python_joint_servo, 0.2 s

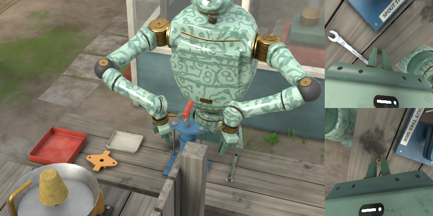R joints 89 36 -99 110 -121 83 -72, 431 -97 40, -11 18 -98, 84 54 0, 12. L joints 106 41 -121 123 87 -64 49, 423 138 41, 9 -18 -98, -83 -55 3, 12. Torso joints 222. Base. Camera 1803 385 1316, -75 -28 -60, -33 94 -2
right.servo_j([1.561, 0.627, -1.723, 1.924, -2.116, 1.443, -1.255])
right.gripper.move(0.012)
left.servo_j([1.843, 0.723, -2.105, 2.154, 1.512, -1.112, 0.848])
left.gripper.move(0.012)
torso.move(0.222)
base.move(0.000, 0.000, 0.000)

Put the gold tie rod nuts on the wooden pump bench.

right.servo_j([1.522, 0.618, -1.733, 1.895, -2.140, 1.417, -1.222])
right.gripper.move(0.000)
left.servo_j([1.790, 0.714, -2.115, 2.128, 1.436, -1.090, 0.815])
left.gripper.move(0.000)
